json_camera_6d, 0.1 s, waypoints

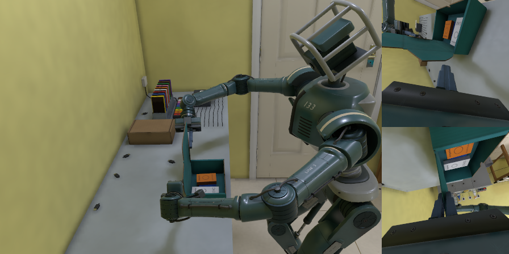R -10 77 1336, 2 89 -45, 100 -5 -6, 7. L -44 233 1119, 6 1 100, 4 100 -2, 0. Base. Camera 874, -7 -88 -48
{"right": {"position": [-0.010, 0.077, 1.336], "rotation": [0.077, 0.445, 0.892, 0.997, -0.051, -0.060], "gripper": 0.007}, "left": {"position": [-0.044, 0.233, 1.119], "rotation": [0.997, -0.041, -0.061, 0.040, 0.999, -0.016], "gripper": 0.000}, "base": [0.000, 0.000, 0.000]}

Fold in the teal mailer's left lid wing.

{"right": {"position": [-0.010, 0.077, 1.336], "rotation": [0.078, 0.447, 0.891, 0.997, -0.045, -0.065], "gripper": 0.005}, "left": {"position": [-0.031, 0.221, 1.137], "rotation": [0.999, -0.025, -0.040, 0.023, 0.998, -0.055], "gripper": 0.000}, "base": [0.000, 0.001, 0.001]}
